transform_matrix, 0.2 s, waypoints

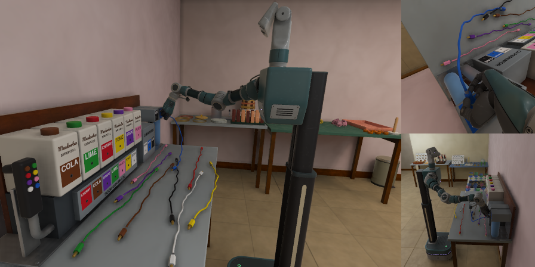R 687 -511 1037, 62 -43 -65, -11 78 -62, 4, tips 19 34 105, 19 59 107, 7 45 63, -10 43 55, -22 42 50. Base. Camera 260 978 1290, 11 -97 -23, -99 -12 3
matrix: -0.776 -0.110 0.621 0.687 -0.456 0.779 -0.431 -0.511 -0.436 -0.617 -0.654 1.037; gripper: 0.004; thumb: 0.019 0.034 0.105; index: 0.019 0.059 0.107; middle: 0.007 0.045 0.063; ring: -0.010 0.043 0.055; little: -0.022 0.042 0.050
base: 0.000 0.000 0.000

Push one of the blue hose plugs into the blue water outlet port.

matrix: -0.725 -0.105 0.680 0.691 -0.487 0.777 -0.399 -0.509 -0.486 -0.621 -0.615 1.041; gripper: 0.000; thumb: 0.018 0.042 0.101; index: 0.021 0.048 0.101; ring: -0.011 0.043 0.055
